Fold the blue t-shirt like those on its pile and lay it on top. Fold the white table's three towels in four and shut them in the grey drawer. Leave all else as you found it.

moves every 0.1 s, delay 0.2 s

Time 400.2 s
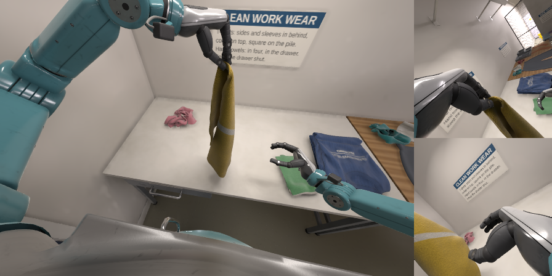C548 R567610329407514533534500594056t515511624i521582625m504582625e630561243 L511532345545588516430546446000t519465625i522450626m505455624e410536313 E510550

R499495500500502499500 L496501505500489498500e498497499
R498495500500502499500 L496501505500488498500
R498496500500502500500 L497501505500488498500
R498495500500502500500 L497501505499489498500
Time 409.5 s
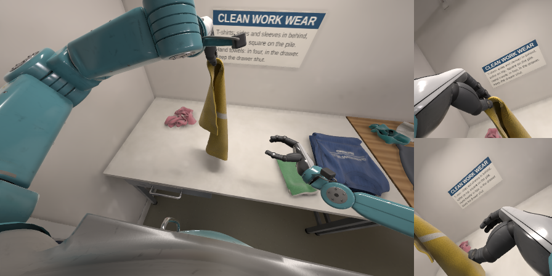C548 R561600330414518548549500587056t515511624i521582625m504582625e631560239 L504535359526582550508550414000t518465625i522450626m505454625e424532318 E510550

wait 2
R495499499500502501500t500506500i500495500m500495500
R489499498500503501500
R483499497501504501500t500506500i500495500m500495500
R478499497501505501500t500505500i500495500m500495500e494510513
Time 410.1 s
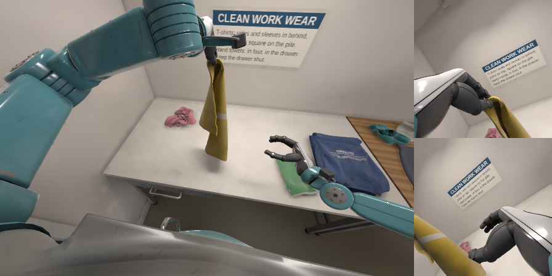C548 R560600330415517549550500586052t515513624i521580625m504580625e631560240 L504535359526582550508550414000t518465625i522450626m505454625e424532318 E510550

R477499497501506501500t500500499i500499500m500499500
R477498498501506501500t500508499i500494500m500497500
R477498499501505502500t500501500i500498500
R476499499501505502500t500506500i500496500
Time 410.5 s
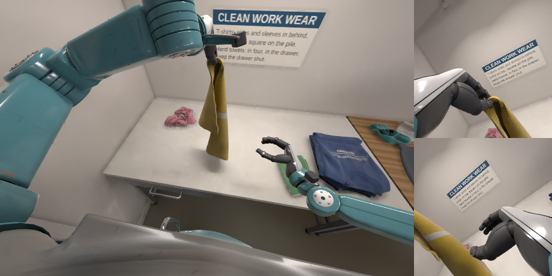C548 R551599329419515556557500582042t515518624i521575625m504576625e629564244 L504534359526582550508550414000t518465625i522450626m505454625e424532318 E510550

R476499500501506502500t501514498i500490498m500494499
R477498501501506501500t500499500i500501500m500499500
R477498502501505501500
R477498503501505501500
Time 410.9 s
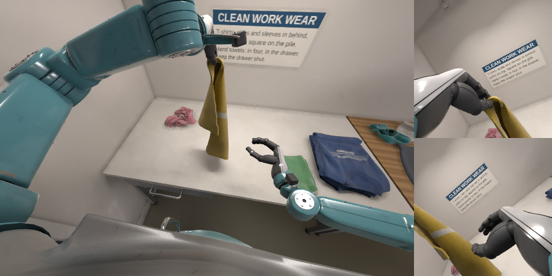C548 R542598329422513562562500578032t515525624i521570625m504573625e623571249 L504534359526582550508550414000t518465625i522450626m505454625e424531318 E510550

R477499504501505501500
R478499504501505501500m500501500
R478499504501505501500e477515516
R477498505501505501500
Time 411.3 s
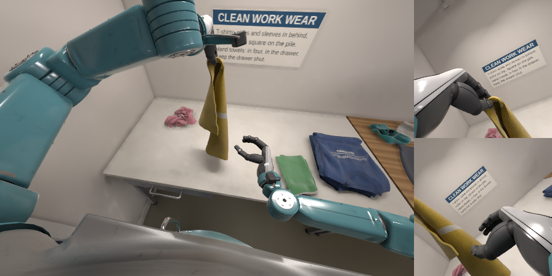C548 R533597330427511568568500573037t515521624i521573625m504573625e615579255 L504534359526582550508550414000t518465625i522450626m505454625e424531318 E510550

R477499506501505500500 L500499500
R478499506501505500500
R478499506501504501500
R478498507501504501500
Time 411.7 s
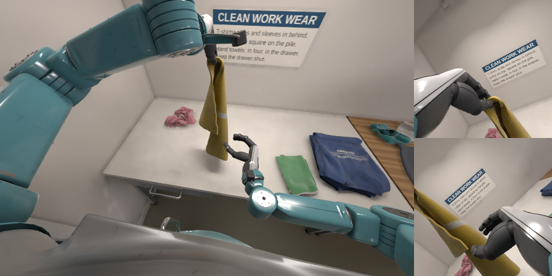C548 R522597333433509574574500567038t515521624i521573625m504573625e604585261 L504534359526582550508550414000t518465625i522450626m505454625e424531318 E510550

R482499506500504501500
R488499505500503500500
R494500502
R498500501
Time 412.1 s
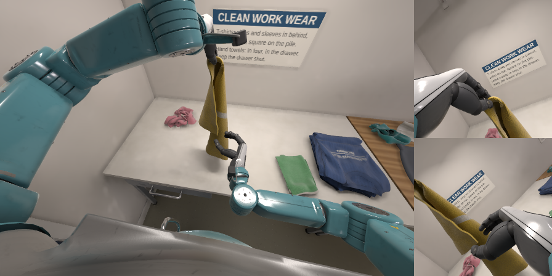C548 R514596335437507578578500563038t515521624i521573625m504573625e593591265 L504534359526582550508550414000t518465625i522450626m505454625e424531318 E510550

hold
hold
hold
hold
hold
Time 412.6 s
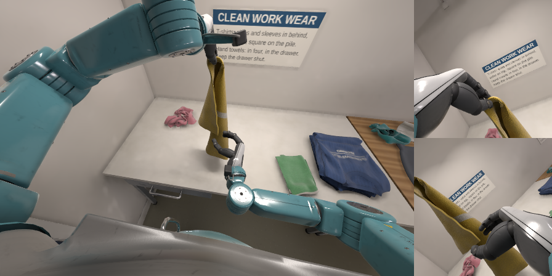C548 R513596336438508578578500562038t515521624i521573625m504573625e591591266 L504534359526582550508550414000t518465625i522450626m505454625e424531318 E510550

hold
hold
hold
hold
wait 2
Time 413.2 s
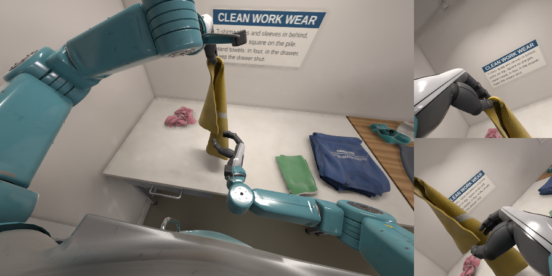C548 R513596336438508578578500562038t515521624i521573625m504573625e591591266 L504534359526582550508550414000t518465625i522450626m505454625e424531318 E510550

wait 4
R499500501
R497500503e497498504
R495500505e495498506
R494501506e494499505
R494501506
R493500506
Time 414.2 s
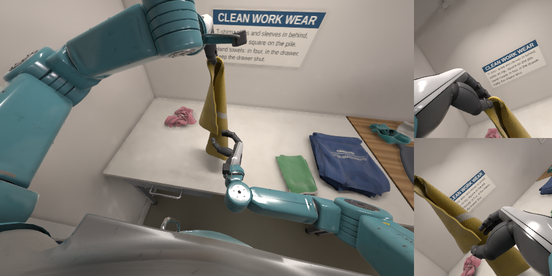C548 R512596337438507578578500562038t515521624i521573625m504573625e590591267 L504534359526582550508550414000t518465625i522450626m505454625e424531318 E510550

R493500506
R493500506
R493500506
R493500505
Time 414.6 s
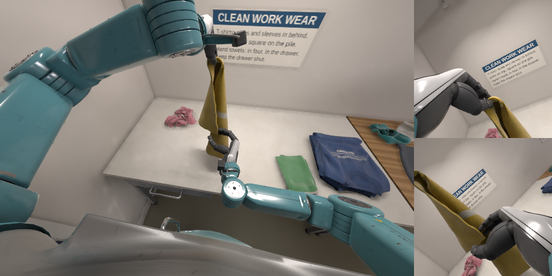C548 R509597340438507578578500562038t515521624i521573625m504573625e587591269 L504534359526582550508550414000t518465625i522450626m505454625e424531318 E510550

R492500505
R492500505
R493500504
R495500502
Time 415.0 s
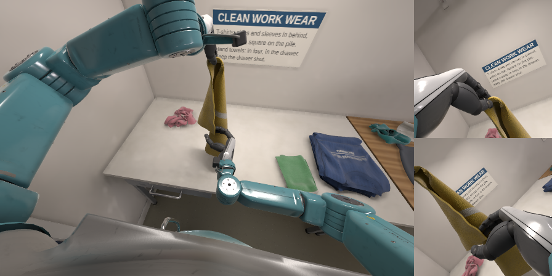C548 R506597342438507578578500562038t515521624i521573625m504573625e584591270 L504534359526582550508550414000t518465625i522450626m505454625e424531318 E510550

hold
hold
R500500500
hold
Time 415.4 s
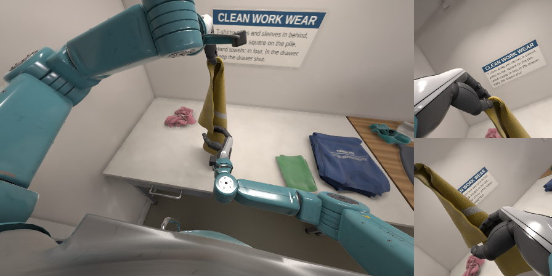C548 R504597343438507578578500562038t515521624i521573625m504573625e581592271 L504534359526582550508550414000t518465625i522450626m505454625e424531318 E510550

hold
hold
hold
hold
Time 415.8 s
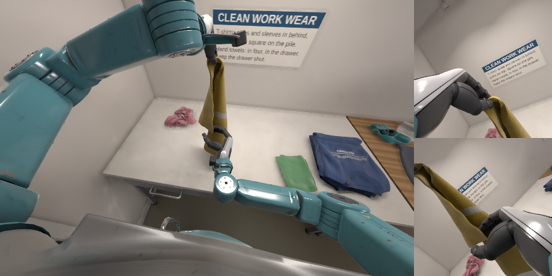C548 R504597343438508578578500562038t515521624i521573625m504573625e581592271 L504534359526582550508550414000t518465625i522450626m505454625e424531318 E510550

hold
hold
hold
hold
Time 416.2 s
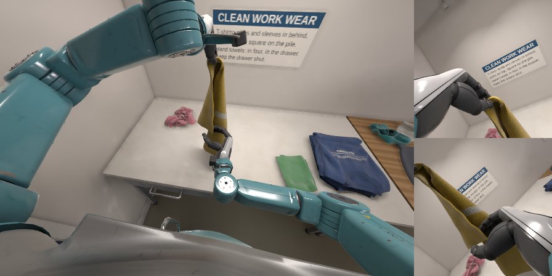C548 R504597343438507578578500562038t515521624i521573625m504573625e581592271 L504534359526582550508550414000t518465625i522450626m505454625e424531318 E510550

hold
hold
hold
hold
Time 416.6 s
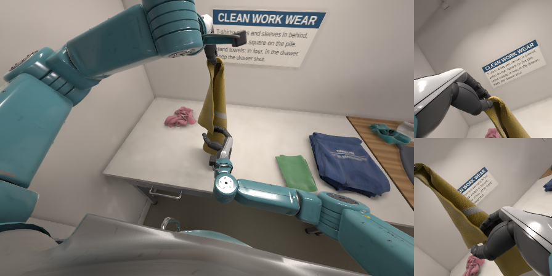C548 R504597343438507578578500562038t515521624i521573625m504573625e581592271 L504534359526582550508550414000t518465625i522450626m505454625e424531318 E510550

hold
hold
hold
hold
hold
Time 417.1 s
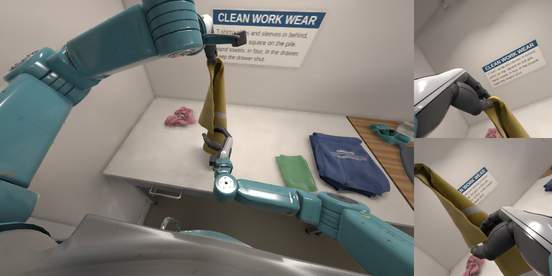C548 R504597343438507578578500562038t515521624i521573625m504573625e581592271 L504534359526582550508550414000t518465625i522450626m505454625e424531318 E510550

hold
hold
hold
hold
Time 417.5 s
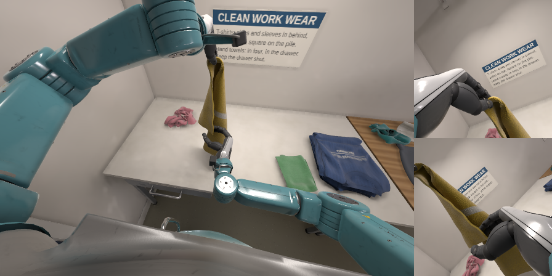C548 R504597343438507578578500562038t515521624i521573625m504573625e581592271 L504534359526582550508550414000t518465625i522450626m505454625e424531318 E510550

hold
hold
hold
hold
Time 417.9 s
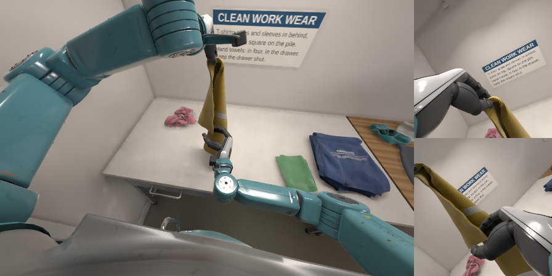C548 R504597343438507578578500562038t515521624i521573625m504573625e581592271 L504534359526582550508550414000t518465625i522450626m505454625e424531318 E510550

hold
R501500501
R502500502
R503500504
R503500505
R502500506
R501500506
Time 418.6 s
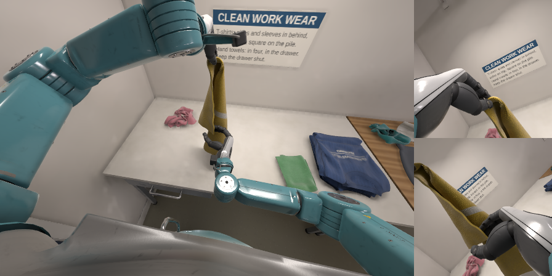C548 R504597344438507578578500562038t515521624i521573625m504573625e582591271 L504534359526582550508550414000t518465625i522450626m505454625e424531318 E510550

R499501505
R498501505e498497505
R497501505
R497501505
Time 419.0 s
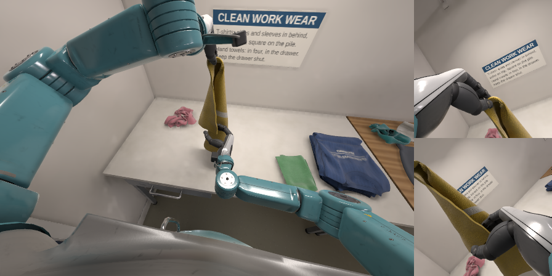C548 R505597346438507578578500562038t515521624i521573625m504573625e582591272 L504534359526582550508550414000t518465625i522450626m505454625e424531318 E510550

R496500504
R497500503
hold
hold
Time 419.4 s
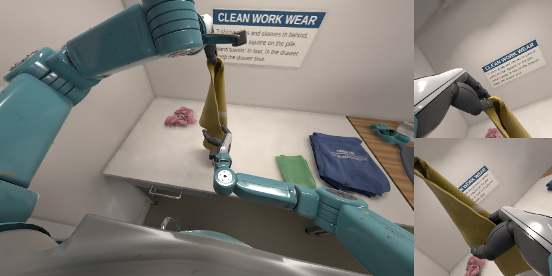C548 R503597348438507578578500562038t515521624i521573625m504573625e580590273 L504534359526582550508550414000t518465625i522450626m505454625e424531318 E510550

R500500500
hold
hold
hold
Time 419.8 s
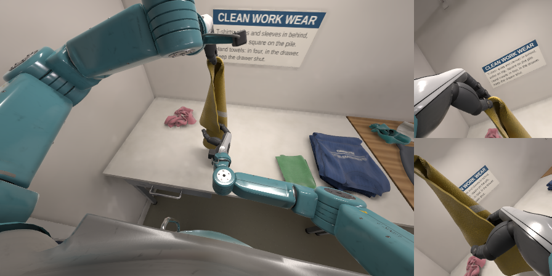C548 R503597349438507578578500562038t515521624i521573625m504573625e580590274 L504534359526582550508550414000t518465625i522450626m505454625e424531318 E510550

hold
hold
hold
hold
